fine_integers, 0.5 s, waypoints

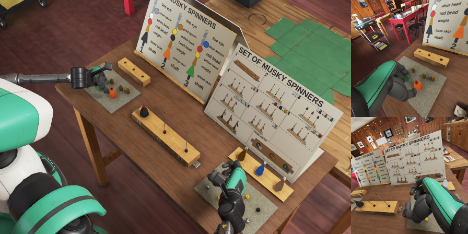R 490 -264 154, 12 81 -58, 99 -15 1, 11, tips 18 28 106, 18 65 107, 6 43 74, -10 40 66, -22 39 60. L 491 304 64, 30 -18 -94, -50 -87 0, 20, tips 15 -22 124, 15 -72 125, 7 -43 74, -10 -40 66, -21 -39 60. Base. Camera -10 -590 1181, 42 43 -80, 72 -69 1
48992,-26426,15445,-17818,-15459,-9312,1111,1754,2814,10606,1750,6506,10747,610,4344,7443,-1004,4017,6602,-2154,3905,5964,49081,30410,6430,28970,-7740,5260,2038,1467,-2200,12430,1513,-7150,12528,658,-4326,7429,-964,-4046,6581,-2136,-3941,5954,0,0,0

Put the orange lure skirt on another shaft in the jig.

48992,-26416,15449,-17820,-15460,-9311,1090,1750,2796,10613,1754,6430,10751,601,4347,7456,-1011,4047,6659,-2089,3907,6030,50149,29533,2901,28973,-7765,5245,2056,1489,-2235,12433,1512,-7164,12523,655,-4336,7450,-973,-4038,6501,-2119,-3951,5956,0,11,-1
